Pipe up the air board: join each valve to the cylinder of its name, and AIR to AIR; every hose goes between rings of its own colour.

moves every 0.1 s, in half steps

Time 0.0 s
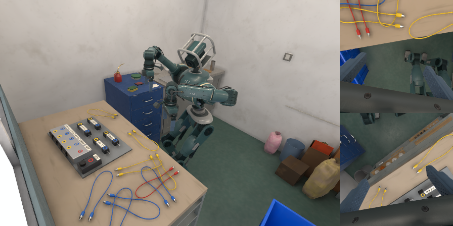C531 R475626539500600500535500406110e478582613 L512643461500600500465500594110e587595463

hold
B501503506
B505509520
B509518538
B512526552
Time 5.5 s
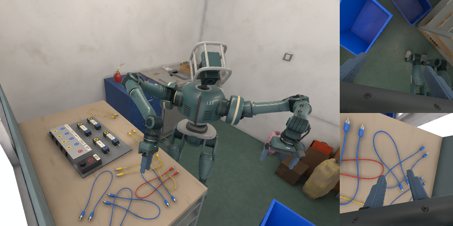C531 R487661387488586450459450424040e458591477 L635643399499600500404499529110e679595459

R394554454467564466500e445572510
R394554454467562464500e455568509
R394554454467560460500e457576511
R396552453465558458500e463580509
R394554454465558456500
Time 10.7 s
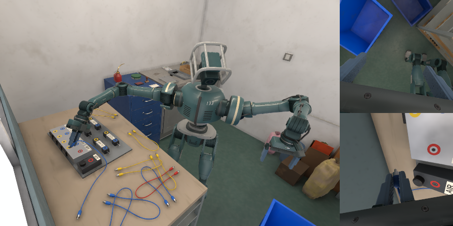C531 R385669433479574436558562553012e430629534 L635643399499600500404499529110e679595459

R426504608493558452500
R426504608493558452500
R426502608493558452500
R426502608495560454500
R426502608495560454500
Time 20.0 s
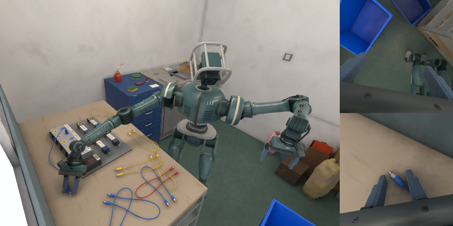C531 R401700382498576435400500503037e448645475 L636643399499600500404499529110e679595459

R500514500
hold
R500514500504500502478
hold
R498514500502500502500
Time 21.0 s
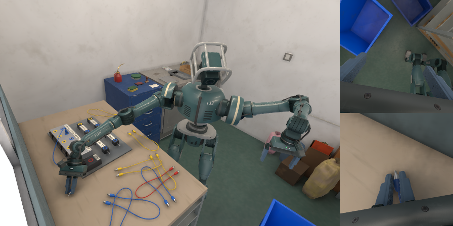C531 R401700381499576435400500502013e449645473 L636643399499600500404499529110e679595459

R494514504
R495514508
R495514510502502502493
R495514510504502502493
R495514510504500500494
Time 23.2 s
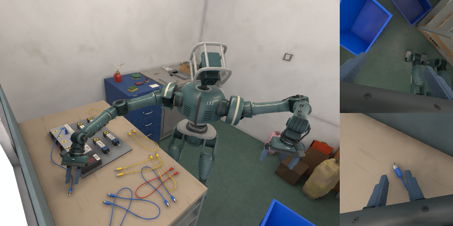C531 R402692390498577436400500502032e437641491 L635643399499600500404500529110e679595459

R497508490500506500500
R496518478500512500500
R498526472500514498500
R496526474500512500500
R497524484498508500500
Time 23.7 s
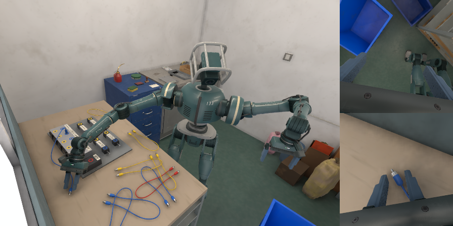C531 R401697384493577436401500511032e441642485 L635643399499600500404500529110e679595459

R498524494
R498520500500502500500
R500514500
R500510500
R500514500500500500503
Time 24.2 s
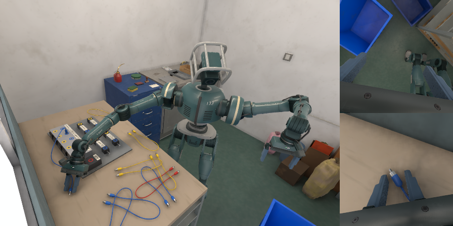C531 R400700384492576435401500513032e442644483 L636643399499600500404499529110e679595459

hold
R500516500502500500468
hold
hold
hold
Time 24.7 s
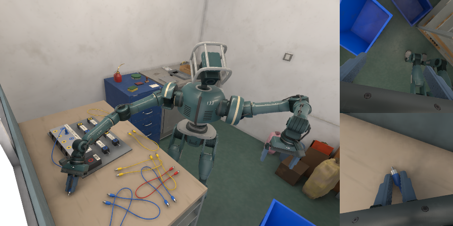C531 R401700384492576435401500513013e442645483 L636643399499600500404499529110e679595459

hold
hold
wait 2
R500492502502496506500
R498466506503490512500
R496426522504484522500
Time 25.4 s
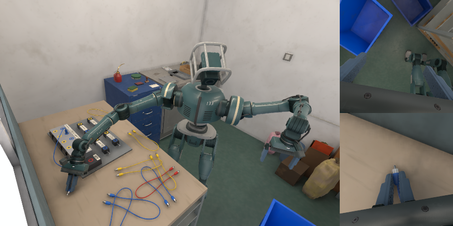C531 R400698384491576436401496510012e440643485 L635643399500600500404500529110e679595459

R495402544506480528500
R493396571508474533500
R492404587511470537500
R490426607515464545500e468458613
R489450621520460551500
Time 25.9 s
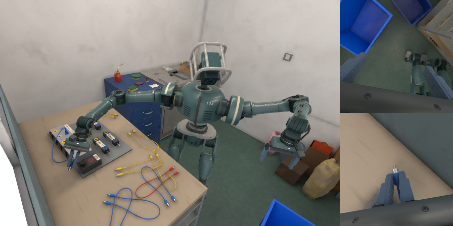C531 R399674403481577439408465485012e430630509 L635643399499600500404499529110e679595459

R488472633522458555500
R488490637524456556500
R488498639526454556500
R488502637530454554500e519508623
R486502639532454554500e529510620
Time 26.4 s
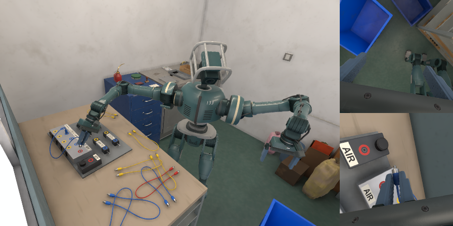C531 R396670438466576445447436444012e431629542 L635643399499600500404499529110e679595459

R486502639534454554500e537508618
R488500639536456552500e546502615
R488502639538456551500e556500610
R488502637538458549500e566496605
R486502639540458549500e577490599
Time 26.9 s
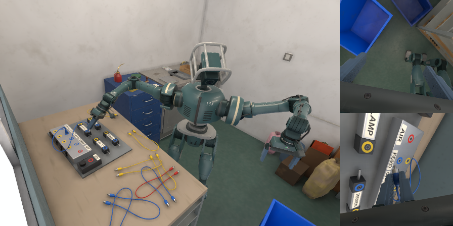C531 R393670473451573452505447415012e445630571 L635643399499600500404500529110e679595459

R486504639542458549500e585480590
R488508635544460547500e590476584
R491520619541464543500
R491536597539468537500
R494544557528478526500
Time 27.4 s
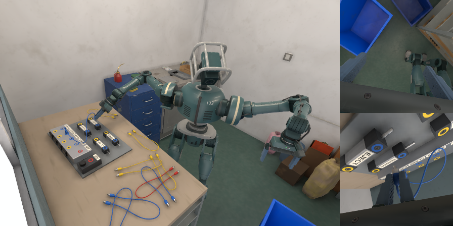C531 R391674505438567458548490413012e466624589 L635643399499600500404500529110e679595459

R498542522515488515500
R498526504
R500510500
hold
hold
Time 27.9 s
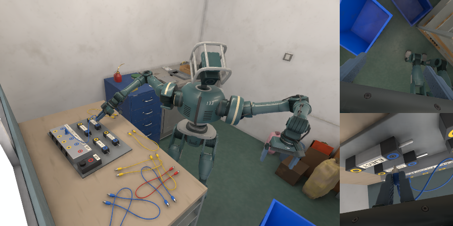C531 R390679508436566459553499415012e467624590 L635643399499600500404499529110e679595459

R498508498
R498518498502500502500
R500522500e498520500
R502520500
R500516500
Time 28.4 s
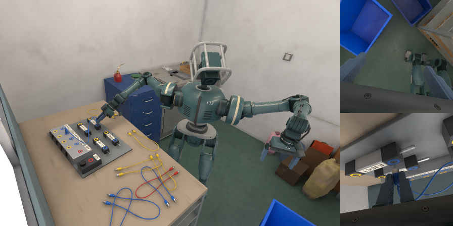C531 R390683508436565460553500415012e466628590 L635643399499600500404500529110e679595459

R500514500
R500512500
R500512498
hold
R500510498
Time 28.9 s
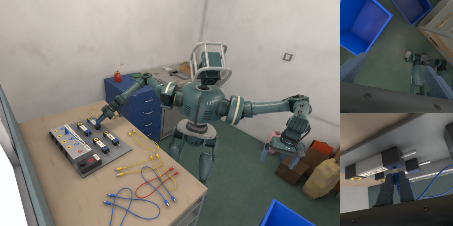C531 R390685508435565460553501415012e466629590 L636643399499600500404499529110e679595459

hold
hold
R500520498
R500530498
R500536498
R498542500
